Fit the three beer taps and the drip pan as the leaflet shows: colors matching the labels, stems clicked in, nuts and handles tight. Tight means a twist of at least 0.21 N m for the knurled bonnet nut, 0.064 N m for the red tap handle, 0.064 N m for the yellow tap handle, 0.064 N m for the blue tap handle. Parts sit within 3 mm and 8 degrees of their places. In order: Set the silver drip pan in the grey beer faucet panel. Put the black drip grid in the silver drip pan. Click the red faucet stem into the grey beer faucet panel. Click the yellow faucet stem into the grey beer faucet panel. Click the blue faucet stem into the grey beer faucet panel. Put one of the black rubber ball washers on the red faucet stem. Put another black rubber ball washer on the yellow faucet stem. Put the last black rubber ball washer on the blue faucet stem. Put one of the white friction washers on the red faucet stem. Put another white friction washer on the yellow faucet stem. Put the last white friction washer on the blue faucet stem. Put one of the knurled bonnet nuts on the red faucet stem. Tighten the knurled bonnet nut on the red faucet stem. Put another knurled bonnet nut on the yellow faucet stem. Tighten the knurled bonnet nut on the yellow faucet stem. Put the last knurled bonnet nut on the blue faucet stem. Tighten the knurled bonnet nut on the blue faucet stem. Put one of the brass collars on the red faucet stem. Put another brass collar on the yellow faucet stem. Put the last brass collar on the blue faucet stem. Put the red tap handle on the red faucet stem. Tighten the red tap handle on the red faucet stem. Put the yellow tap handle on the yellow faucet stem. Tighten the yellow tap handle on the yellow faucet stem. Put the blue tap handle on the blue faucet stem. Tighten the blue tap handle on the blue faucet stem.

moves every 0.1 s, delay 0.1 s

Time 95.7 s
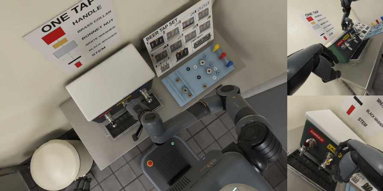C579 R493770283500600500435500576013t517526608i526567609m506544575r487540566e594736294 L436783198505585553494553415022t517473623i525434624m506434625r486434621e498724114

R546505526500495500500e557475507
R544507529500495500500e556469504
R541510531500496500500e550465502
R539512532500497500500
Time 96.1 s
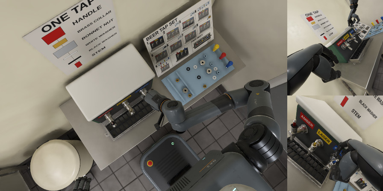C579 R513772294500600500429500571013t517526608i526567609m506544575r487540566e619726297 L436783198505585553494553416022t517473623i525434624m506434625r486434621e498724114

R538515533500497499500
R536517533500496499500
R534518534500496500500
R534520536500497500500
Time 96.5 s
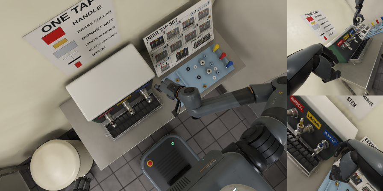C579 R529778308500600500426500567013t517526608i526567609m506544575r487540566e636710296 L436783198505585553494553416022t517473623i525434624m506434625r486434621e498724114

R532522537500498500500e512476499
R530523537500498500500
R529523536500497500500
R529524536500497500500
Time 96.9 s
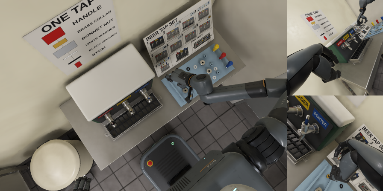C579 R544788324500600500423500563013t517526608i526567609m506544575r487540566e642699295 L436783198505585553494553416022t517473623i525434624m506434625r486434621e498724114

R529524537500497500500
R529524537500497500500
R528524537501497500500
R527526535500498500500
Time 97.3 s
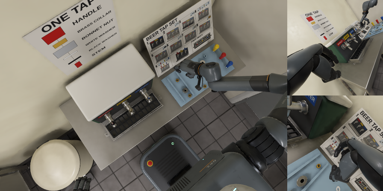C579 R557798340500600499420501560013t517526608i526567609m506544575r487540566e642698296 L436783198504585553494553415022t517473623i525434624m506434625r486434621e498724114

R522529530500498500500
R517531523
R510527512
R504520504
